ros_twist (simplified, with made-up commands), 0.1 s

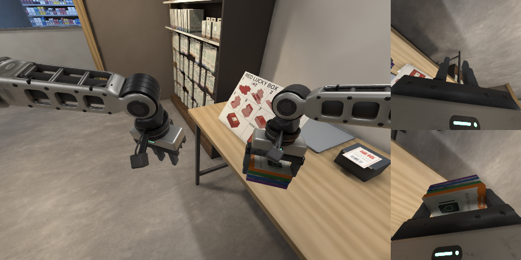R 460 -85 183, -4 0 -100, 3 100 0, 99. L 413 176 219, 26 -3 -97, 13 99 0, 30. Base. Camera 124 23 544, 78 21 -59, 26 -97 0

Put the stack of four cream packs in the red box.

right_twist: {linear: {x: 0.000, y: 0.000, z: 0.000}, angular: {x: 0.00, y: 0.00, z: 0.00}}
right_gripper: {position: 0.095}
left_twist: {linear: {x: 0.000, y: 0.000, z: 0.000}, angular: {x: 0.00, y: 0.00, z: 0.00}}
left_gripper: {position: 0.030}
cmd_vel: {linear: {x: -0.045, y: 0.000}, angular: {z: -0.05}}
